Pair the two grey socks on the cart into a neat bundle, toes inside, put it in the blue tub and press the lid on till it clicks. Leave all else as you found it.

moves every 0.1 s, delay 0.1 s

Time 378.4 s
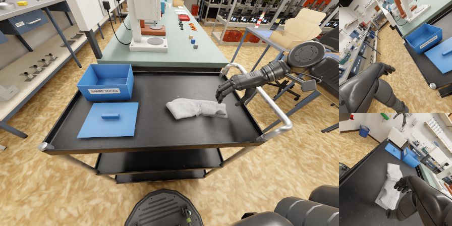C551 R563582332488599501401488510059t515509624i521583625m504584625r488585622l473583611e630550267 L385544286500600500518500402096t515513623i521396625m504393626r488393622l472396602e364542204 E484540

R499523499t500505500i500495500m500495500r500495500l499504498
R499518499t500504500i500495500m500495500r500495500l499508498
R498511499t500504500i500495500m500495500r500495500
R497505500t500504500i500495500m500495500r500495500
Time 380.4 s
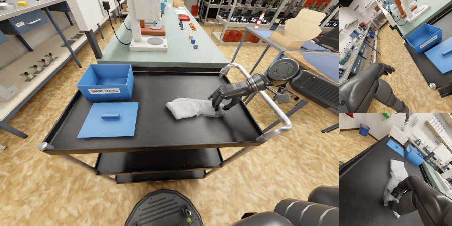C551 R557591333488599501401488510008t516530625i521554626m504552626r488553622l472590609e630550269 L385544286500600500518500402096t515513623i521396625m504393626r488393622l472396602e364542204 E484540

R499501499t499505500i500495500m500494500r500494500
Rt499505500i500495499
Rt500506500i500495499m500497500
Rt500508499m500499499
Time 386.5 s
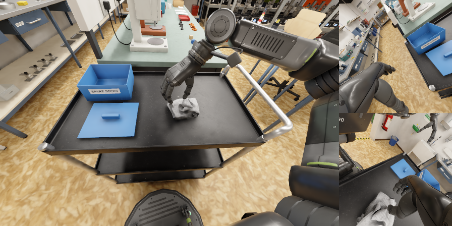C551 R512569327502600501405503468040t515519624i521575625m504574626r487575622l472577609e602532302 L390546287501600500525500403096t515513623i521396625m504393626r488393622l472396602e365540207 E484540

R525487503499517502500 L549509516
R524489503500518500500 L553510517e505483534
R523490502500518500500 L553510516
R523490502500518500500 L553510515
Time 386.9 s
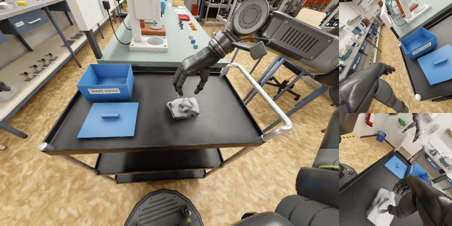C551 R521563328500600500400500492040t515519624i521575625m504574626r487575622l472577609e611532294 L410550294500600499526499403096t515513623i521396625m504393626r488393622l472396602e366534221 E484540

R524490502500518500500 L553510516
R524490502500518500500 L553510516
R524489502500518500500 L552510516e524481547
R523489502500518499500 L552510516e526482545
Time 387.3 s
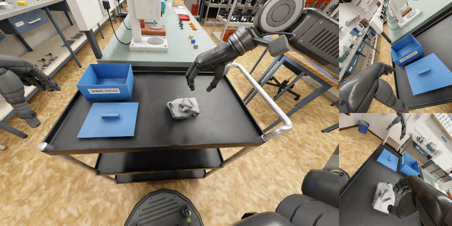C551 R531560330499600500402499519040t515519624i521575625m504574626r487575622l472577609e618534286 L432555301500600499526499403096t515513623i521396625m504393626r488393622l472396602e374526241 E484540

R522489502500518499500 L552510516
R522490502500518500500 L552511516
R523490502500518500500 L551510516
R523489502501518500500 L552510515
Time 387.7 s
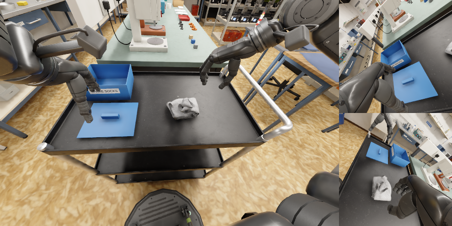C551 R541556331500600500410500544040t515519624i521575625m504574626r487575622l472577609e623536280 L454559308500600499526499403096t515513623i521396625m504393626r488393622l472396602e388521260 E484540

R523489502501518499500 L552510515
R522489501500518499500 L552510516
R522489501500518500500 L551510516e548494529
R522490502500518500500 L550510515e550497526
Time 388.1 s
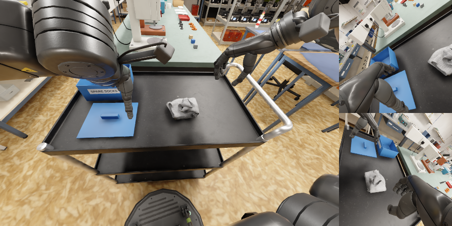C551 R551552332500600500425500566040t515519624i521575625m504574626r487575622l472577609e625539275 L476564315500600499526499403096t515513623i521396625m504393626r488393622l472396602e408519275 E484540

R522490502500518499500 L551510515e550500523
R521489502500518499500e503500493 L551511516e551504521
R521489502500518500500e503499493 L551510516
R521489502500517500500 L548509514
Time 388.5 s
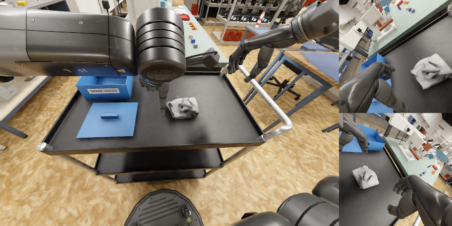C551 R560548333500600500446500584040t515519624i521575625m504574626r487575622l472577609e627539272 L498569322500600499526499403096t515513623i521396625m504393626r488393622l472396602e429519283 E484540

R519491501500515499500 L544509513
R514493500500512499500 L534507510
R509494500500508500500 L522503506
R503496499500504500500 L510501503
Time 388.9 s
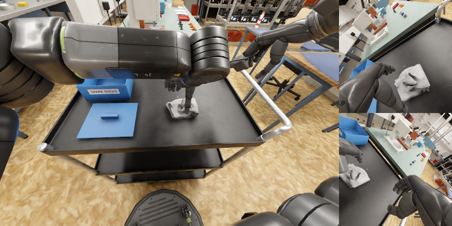C551 R567545334500600500464500593040t515519624i521575625m504574626r487575622l472577609e627540271 L515573328500600499526499403096t515513623i521396625m504393626r488393622l472396602e444522286 E484540

R500498499
hold
hold
hold
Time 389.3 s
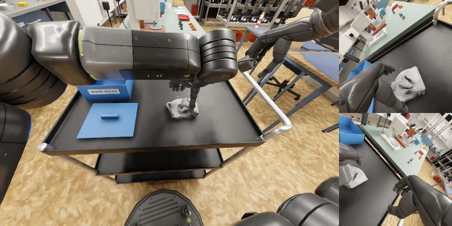C551 R568545335500600500466500594040t515519624i521575625m504574626r487575622l472577609e627540271 L517573328500600500526500403096t515513623i521396625m504393626r488393622l472396602e445522286 E484540

L499498498
R498498498 L497498498
hold
hold
hold
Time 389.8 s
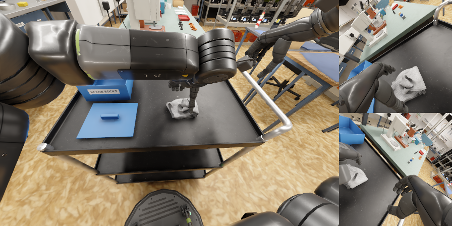C551 R568545334500600500466500594040t515519624i521575625m504574626r487575622l472577609e627539271 L516573328500600500526500403096t515513623i521396625m504393626r488393622l472396602e444522286 E484540

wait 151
Le503505502
Le501517506
Le501527509
Le501528508
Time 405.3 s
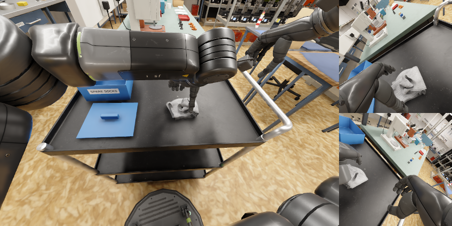C551 R568545334500600500466500594040t515519624i521575625m504574626r487575622l472577609e627539271 L516573328500600500526500403096t515513623i521396625m504393626r488393622l472396602e444528288 E484540

R501498499 L500500500e505526507
R508495501 L504501507e509508502
R516491505 L508503516e513493498
R526486509 L514504527e522487496
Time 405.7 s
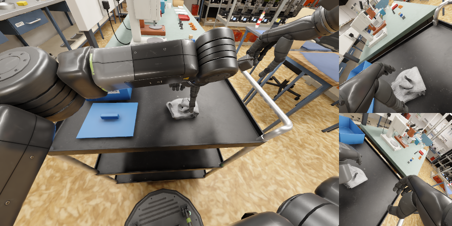C551 R570544335500600500466500594040t515519624i521575625m504574626r487575622l472577609e627540271 L518574331500600499526499403096t515513623i521396625m504393626r488393622l472396602e447532289 E484540

R532484510 L517507534e530495497
R530486509 L516510533
R522488507 L514513527
R510493503 L508517517e519520502
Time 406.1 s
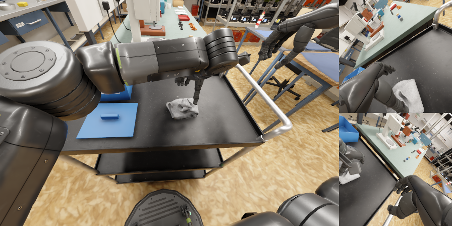C551 R582538340499600499466500594040t515519624i521575625m504574626r487575622l472577609e627540270 L524578344500600499526499403096t515513623i521396625m504393626r488393622l472396602e458533288 E484540

R502496500 L502518509e508522503
L493513501e496515504
L485506496
L480501494
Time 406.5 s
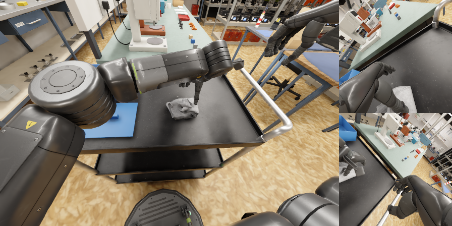C551 R584537340500600500466500594040t515519624i521575625m504574626r487575622l472577609e627539270 L524584347500600499526499403096t515513623i521396625m504393626r488393622l472396602e456539290 E484540

L478499493
L477498492
L477498492
L476497492
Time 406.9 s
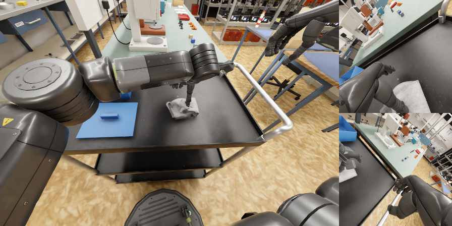C551 R584537340500600500466500594040t515519624i521575625m504574626r487575622l472577609e627539270 L515584345500600500526500403096t515513623i521396625m504393626r488393622l472396602e446538290 E484540

L476497492
L476497492
L477496491
L481491490
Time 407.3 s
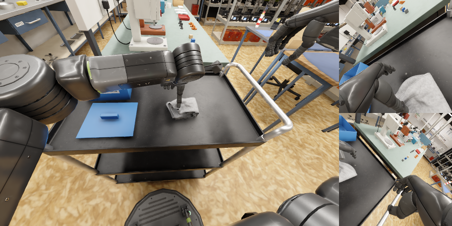C551 R584537340500600500466500594040t515519624i521575625m504574626r487575622l472577609e627539270 L505583342500600500526500403096t515513623i521396625m504393626r488393622l472396602e435537290 E484540

L488485489
L499480487e500482496
L510479485e510477496
L523483482
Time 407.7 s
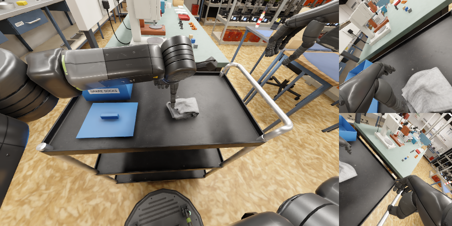C551 R584537340500600500466500594040t515519624i521575625m504574626r487575622l472577609e627539270 L503577337500600500526500403096t515513623i521396625m504393626r488393622l472396602e434530288 E484540

L530489482e528483498
L528492485e529483497
L520494490e523487497
L510497494e512496499
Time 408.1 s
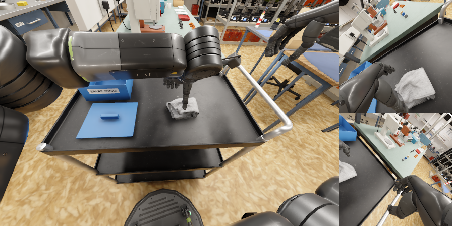C551 R584537340500600500466500594040t515519624i521575625m504574626r487575622l472577609e627539270 L513573331500600500526500403096t515513623i521396625m504393626r488393622l472396602e443524287 E484540

hold
hold
hold
hold
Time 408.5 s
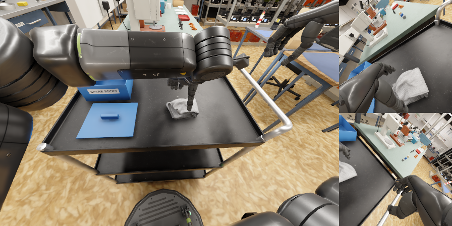C551 R584537340500600499466500594040t515519624i521575625m504574626r487575622l472577609e627539271 L515573330500600500526500403096t515513623i521396625m504393626r488393622l472396602e444524287 E484540

hold
hold
hold
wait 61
L501503501500499500500
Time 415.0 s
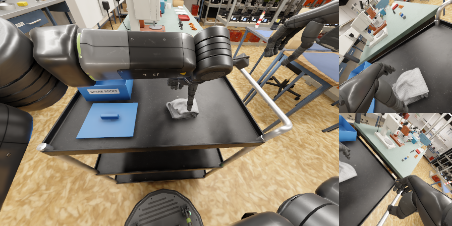C551 R584537340500600500466500594040t515519624i521575625m504574626r487575622l472577609e627539271 L515573331500600500526500403096t515513623i521396625m504393626r488393622l472396602e444524287 E484540

L502508504
L503515506
L503520506
L502522504
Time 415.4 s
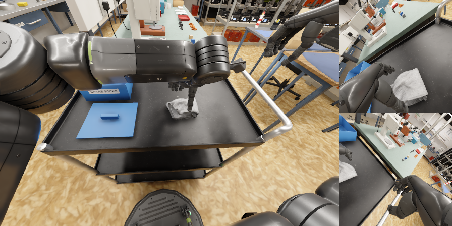C551 R584537340500600500466500594040t515519624i521575625m504574626r487575622l472577609e627539271 L517579333500600499527499404096t515513623i521396625m504393626r488393622l472396602e446527288 E484540

L501522501501500500500
L500522499e502519505
L500520498e502525506
L499515499e501519504
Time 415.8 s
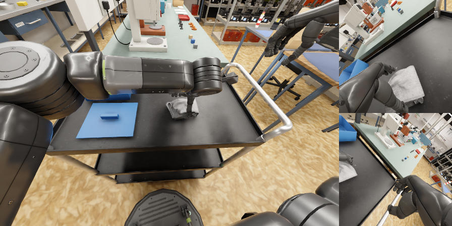C551 R584537340500600500466500594040t515519624i521575625m504574626r487575622l472577609e627539271 L517589333500600500527500404096t515513623i521396625m504393626r488393622l472396602e446535290 E484540

L499509499
hold
hold
hold
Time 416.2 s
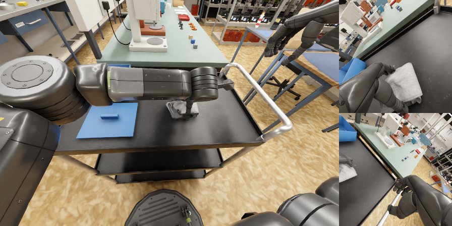C551 R584537340500600500466500594040t515519624i521575625m504574626r487575622l472577609e627539271 L517592334500600500527500404096t515513623i521396625m504393626r488393622l472396602e446537290 E484540

L499499499
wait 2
Lt500492502i500503501m500504500r500503500l500502501
Lt500486502i500509501m500509500r500509500l500506503
Lt500484501i500511500m500512499r500512500l500508504
Lt500488500m500511500r500512500
Lt500490500i500505499m500512500r500512500l500504502
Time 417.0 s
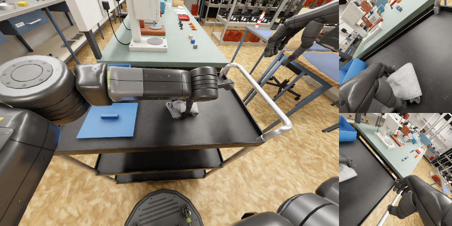C551 R584537340500600500466500594040t515519624i521575625m504574626r487575622l472577609e627539271 L517591334500600500527500404075t515497625i521407626m504405625r488406622l472403606e446537290 E484540

Lt500495500i500507499m500512500r500512500l500507503
Lt500498500i500505500m500506500r500504500l500510503
Lt501481498i500509500r500501500l500507502
Lt502463492i500517499m500506499r500501500l500504501
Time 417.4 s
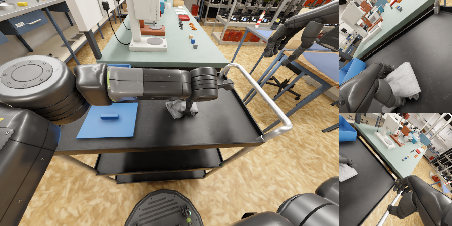C551 R584537340500600500466500594040t515519624i521575625m504574626r487575622l472577609e627539271 L517592334500600500527500404060t515489625i521414625m504415625r488414622l472413609e446537290 E484540

Lt504453485i500524497m500511498r500503500l500502500
Lt503467488i500521496m500514498r500508500l500508500
Lt501487496m500512498r500512500l500512500
L499498499t500500503i499509499m500507500r500513500l500512500
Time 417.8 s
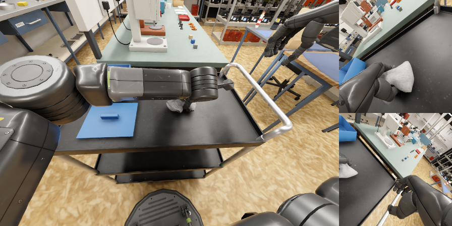C551 R584537340500600500466500594040t515519624i521575625m504574626r487575622l472577609e627539271 L517592334500600500527500404012t517454617i521429624m504427624r488422622l472421610e446537290 E484540

L499493499t499506504i499506500m500503501r500510500l500509500
L498485499t499507504i500504500r500506500l500506500
L497475500t499505502m500502500r500505500l500504500
L497467500t500504502i500501500m500501500l500503500
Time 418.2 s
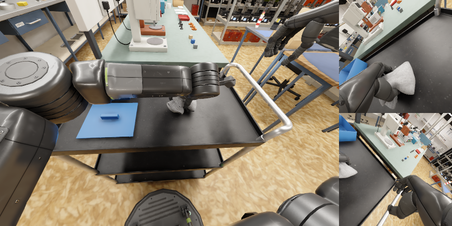C551 R584537340500600500466500594040t515519624i521575625m504574626r487575622l472577609e627539270 L516586334500600500527500404018t515464622i521431625m504430625r488432622l472430610e446534290 E484540

L496463500t500503501
L495462500t500503501l500502500
L494462501r500501500e501473492
L490465502t500502500i500499500e497475492
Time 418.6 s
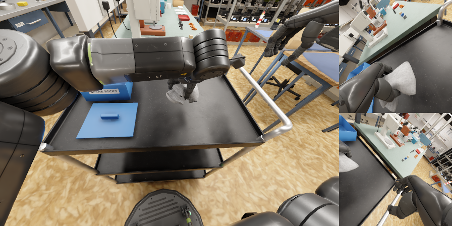C551 R584537340500600500466500594040t515519624i521575625m504574626r487575622l472577609e627539270 L515571334500600500527500404022t515468624i521431625m504430625r488434622l472433610e445525287 E484540

L481472505500501500500t500502500e487483493
L471480509
L460487512500502500500
L455491514
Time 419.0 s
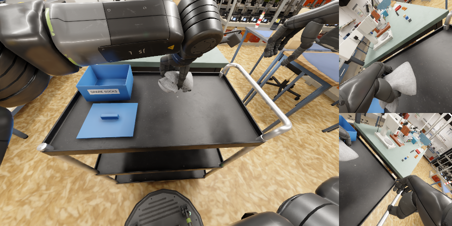C551 R584537340500600500466500594040t515519624i521575625m504574626r487575622l472577609e627539271 L504562339500600500525500403025t515470624i521430625m504430625r488434622l472433610e435520285 E484540

L453493515500502500500
L453493515500503500500
L453493515500503500500
L453494515500502500500
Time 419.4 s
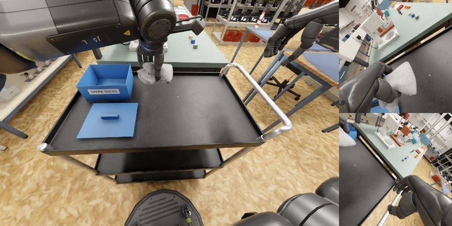C551 R584537340500600500466500594040t515519624i521575625m504574626r487575622l472577609e627540270 L484560345500600500521500402025t515470624i521430625m504430625r488434622l472433610e420522282 E484540

L454495514500502500500
L455497514501502500500
L456498513501502500500
L456500513500502500500
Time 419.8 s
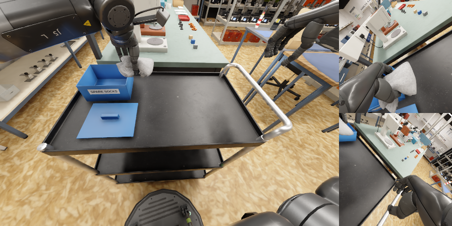C551 R584537340500600500466500594040t515519624i521575625m504574626r487575622l472577609e627540270 L465559352500600500519500402025t515470624i521430625m504430625r488434622l472433610e409524278 E484540

L456500513500502500500
L456500513500502500500
L457499512501502500500
L457500512501502500500
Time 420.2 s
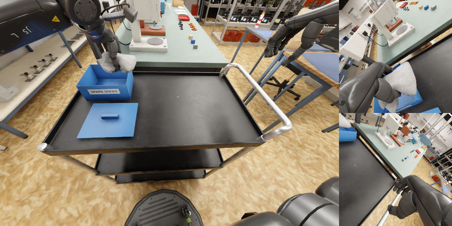C551 R585537340500600500466500594040t515519624i521575625m504574626r487575622l472577609e628540270 L447559358500600500516500401025t515470624i521430625m504430625r488434622l472433610e400528274 E484540

L459500512500502500500
L462500511500502500500
L472500508
L482499504
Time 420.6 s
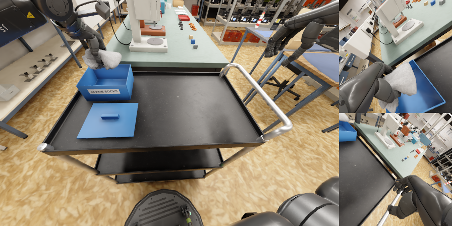C551 R585537340500600500466500594040t515519624i521575625m504574626r487575622l472577609e628540270 L432560363500600500513500401025t515470624i521430625m504430625r488434622l472433610e396530272 E484540

L492499501
hold
L499499499
hold
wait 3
